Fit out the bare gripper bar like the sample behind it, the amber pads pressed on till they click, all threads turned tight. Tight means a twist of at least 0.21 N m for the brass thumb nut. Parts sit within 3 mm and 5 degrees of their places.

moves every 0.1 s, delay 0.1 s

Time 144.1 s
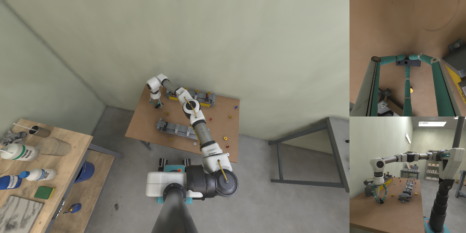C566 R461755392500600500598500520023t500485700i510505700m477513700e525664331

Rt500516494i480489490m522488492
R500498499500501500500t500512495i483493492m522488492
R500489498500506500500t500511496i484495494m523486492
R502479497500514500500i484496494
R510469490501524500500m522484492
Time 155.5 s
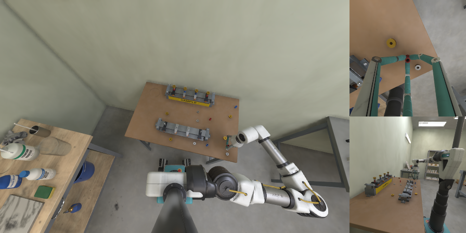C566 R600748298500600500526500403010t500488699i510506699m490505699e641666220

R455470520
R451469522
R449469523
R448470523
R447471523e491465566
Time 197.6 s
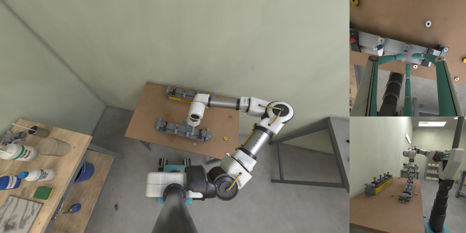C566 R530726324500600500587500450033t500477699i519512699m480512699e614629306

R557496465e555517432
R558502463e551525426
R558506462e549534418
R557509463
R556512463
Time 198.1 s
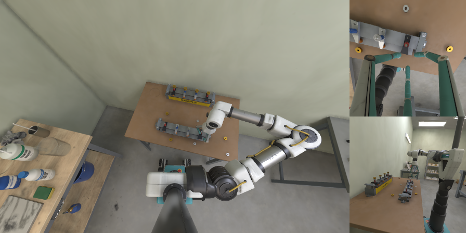C566 R553724311499600501587501450044t500472699i524514699m476514699e635637278

R556515464
R556518464
R555521465e502560394
R554524465e489558397
R552528467e479553403
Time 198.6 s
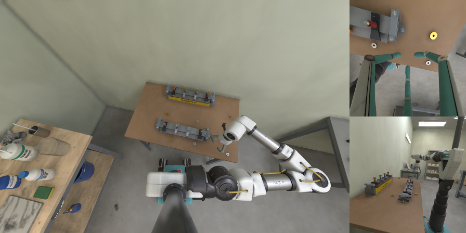C566 R577731296499600500587501451044t500472699i524514699m475514699e644659237

R548532469
R541534473
R530534480
R520531487e485508466
R510521493e491505482
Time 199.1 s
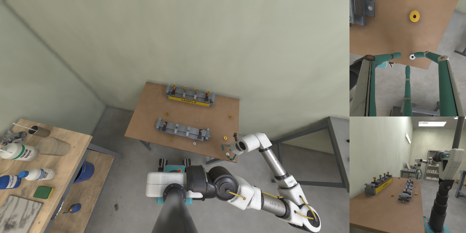C565 R597744285499600500587501450044t500472699i524514699m475514699e635674205

Re495504491
R500503499
hold
hold
hold
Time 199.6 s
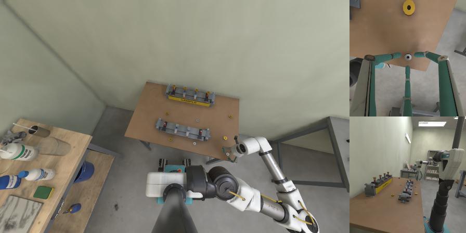C566 R600750283500600500587500450044t500472699i524514699m475514699e633675201

hold
hold
R498498501
R498498502
hold
R499499501
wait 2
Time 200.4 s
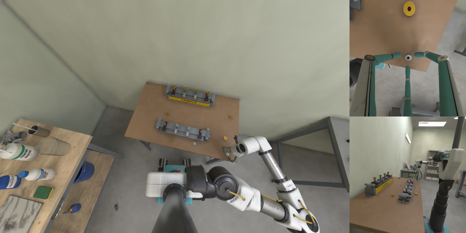C566 R600750283500600500587500450044t500472699i524514699m475514699e633675201

Re500496497
Re504483499
Re506475503
Re508468504
Re507469505
Re506470505
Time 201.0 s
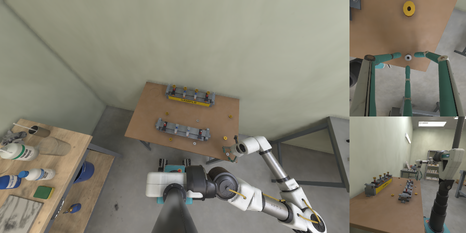C566 R600750284500600500587500450044t500472699i524514699m475514699e635668203

Re505472506
Re503471505
Re503472506
Re503473507
Re503471507
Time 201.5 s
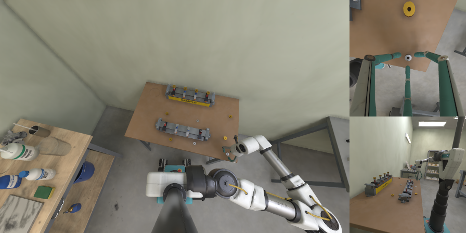C566 R600751284500600500587500450044t500472699i524514699m475514699e638657206

Re502475507
Re501477508
Re501477508
Re501475508
Re500477509
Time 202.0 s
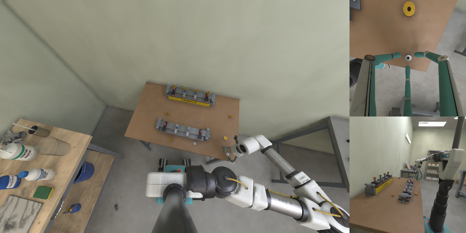C566 R600750283500600500587500450044t500472699i524514699m475514699e639645210

R499499499e499478510
Re499479508
hold
hold
hold
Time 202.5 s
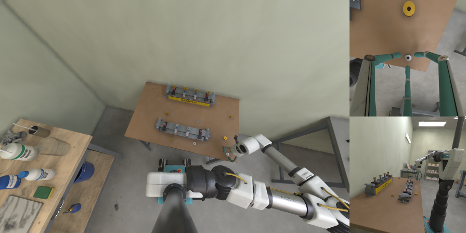C566 R600750283500600500587500450044t500472699i524514699m475514699e639637214

hold
R499505499t500502500i498499500m501499500
R499511499t500504500i496498500m503498500
R499511499
R499507500t500504500i497498500m503498500
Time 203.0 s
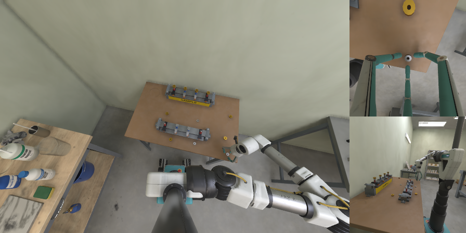C566 R600752283500600500587500450039t500475699i522513699m477513699e639637215

Rt500504501i497498501m503498501
Ri497498501m503498501
Rt500504500i496498500m504498500
R499500499t500506500i495497500m505497500
Rt500506500i495497500m505497500
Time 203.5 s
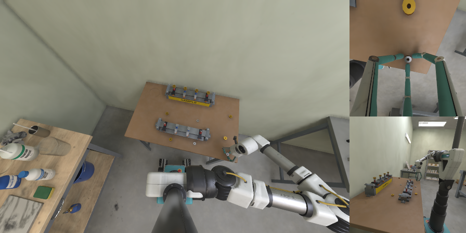C566 R600754283500600500587500450027t500481700i517510700m482510700e640638216

Rt500505500i496497500m504498500
Rt500506500i495497500m505498500
R499499500t500501500i499500500m505497500
R497492501t500504498i494497498m505497498
R494483503t500508497i489494496m510494496
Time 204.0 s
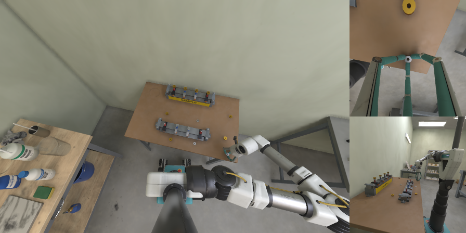C566 R600753283500600500587500450019t500485700i514508700m486508700e640637216

R485475510t500510496i487492495m511493495
R474472518t500508497i490493496m509494496
R463470527
R456469533t500507498
R452467535i489494496
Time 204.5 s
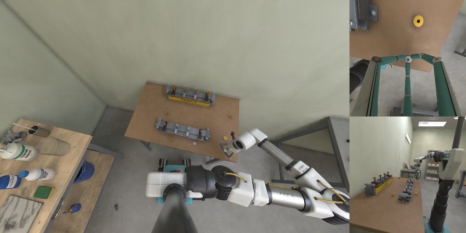C566 R591743290500600500587500450017t500487699i514508700m487508699e641640221

R450467535
R450467536
R450468536i489493496m510495497
R449469536
R449469535e479525581
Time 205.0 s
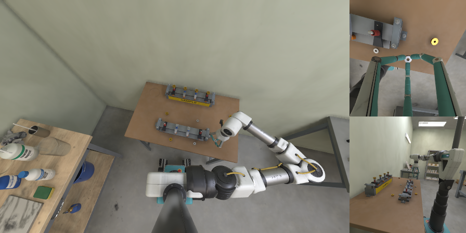C566 R571730305500600500587500450017t500487699i513508700m487508699e643657251

R451471534i488493495m510494496e476517575
R454474532
R461480527
R468486522t500509497m511494496
R479492513i488492495
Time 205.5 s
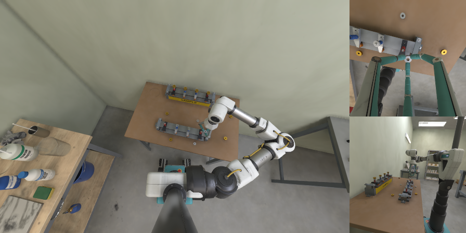C566 R552719319500600500587500450017t500486699i513508699m487507699e633665283

hold
Ri487492495m512493495
hold
Rt500510497
hold
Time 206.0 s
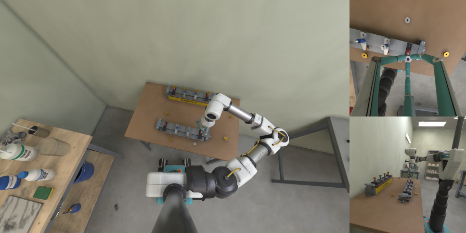C566 R549718321500600500587500450016t500487699i513508699m487507699e629666290

Ri486491495
Ri486491494m513493495
R499499498
hold
R499499498
hold
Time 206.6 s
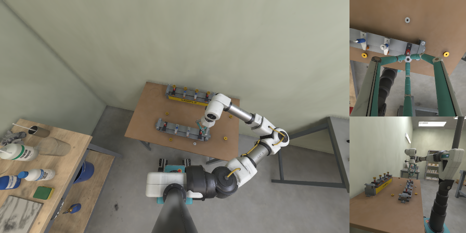C566 R549718321500600500587500450016t500487699i513507699m487507699e629666290

hold
R499508499
R499516499
R500523498
R499524498
R499519498
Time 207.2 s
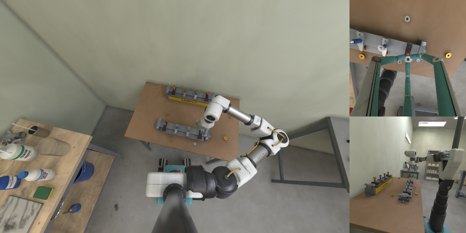C566 R549724321500600500587500450016t500487699i513507699m487507699e629668289

R498513499
R499509500
R499508499
hold
hold
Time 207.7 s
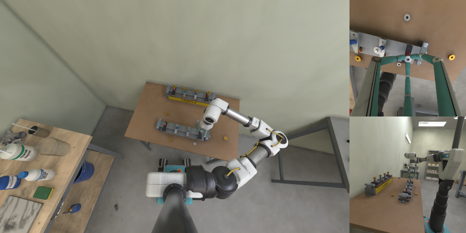C566 R549730321500600500587500450016t500486699i514507699m488507699e630670288

hold
Ri485493494m511493496
hold
hold
R499502499
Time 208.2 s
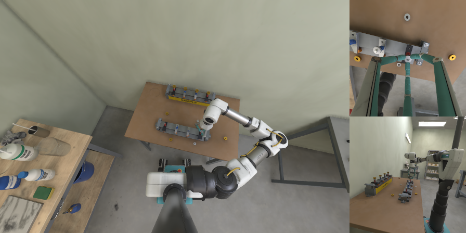C566 R549730321500600500587500450016t500486699i514507699m488507699e630670287

R499504499
R499506499
R499506499
R499504499
hold
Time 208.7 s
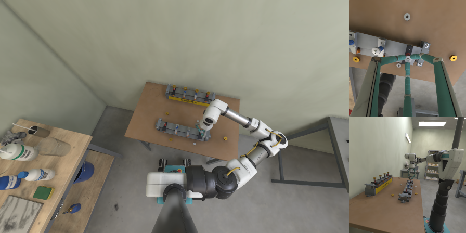C566 R549732321500600500587500450016t500486699i513507699m487507699e630671287

hold
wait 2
Rt500505499i493496498m506497498
R499498499t500501500i500500501m500500501
R499497499t500499500i501501500m499500500
R499495499t500499500i501501500m499501500
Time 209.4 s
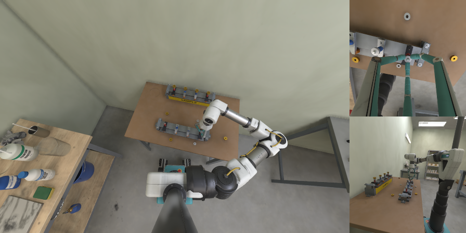C566 R549733321500600500587500450018t500486700i514508700m487507699e630671287

R499489499t500498499i501501499m498501499
R498481502t500497499i502501499m498501499
R498474512t500491500i507504500m493504500
R498474525t500488501i509506501m491506501
R498488541i507504501
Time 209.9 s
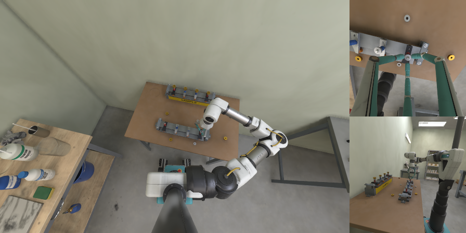C566 R549727322500600500587500450027t500480699i518510699m483509699e629670289

R497506552m496503500
R497525555
R498538552
R499546543
R499549534e491516506
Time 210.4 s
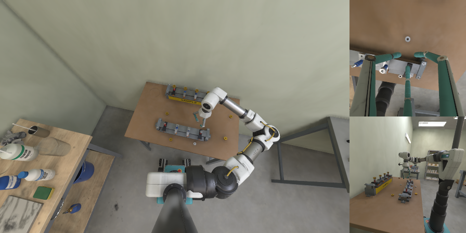C566 R549731342500600499587500450044t500471700i524514700m475514699e623672297

R499546522
R499538512
R499524505
hold
hold
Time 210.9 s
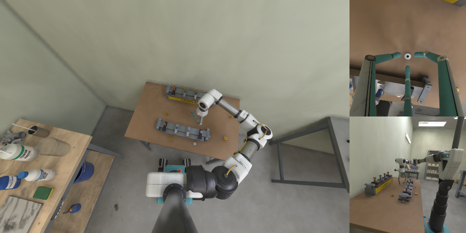C566 R549749352500600499587500450044t500471700i524514700m475514699e619678299

hold
hold
hold
Re503488501
R498499499e505475503
Re505467505
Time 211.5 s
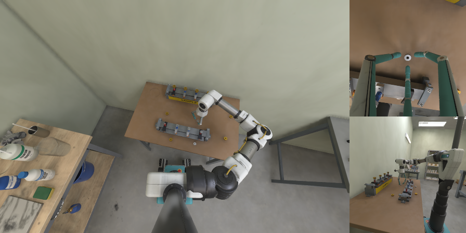C566 R549750352500600500587500450044t500471700i524514700m475514699e619678299

Re504465505
Re503465505
Re500465506
Re500465505
Re497465506
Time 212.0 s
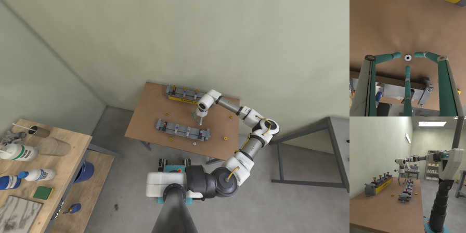C566 R548750352500600500587500450044t500471700i524514700m475514699e620664302

Re497465505
Re494464506
Re494463505
Re492463505
hold
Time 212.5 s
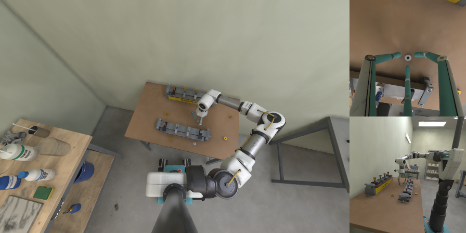C566 R548750352500600500587500450044t500471700i524514700m475514699e618649305

Re488461505
Re488461505
Re488461505
Re488461505
Re488461505
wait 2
R499505498t500506500i495497500m504498500
R499510498
R499511498t500506500i495497500m504498500
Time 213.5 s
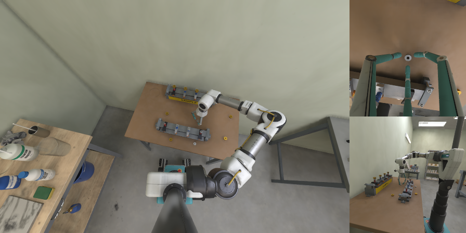C566 R548751352500600500587500450039t500475700i522513700m477513699e618648305

R499507498t500506500i495497500m504498500
Rt500506500i495497500m504498500
Rt500506500i495497500m504498500
Rt500506500i495497500m504497500
Rt500506500i495497500m504497500
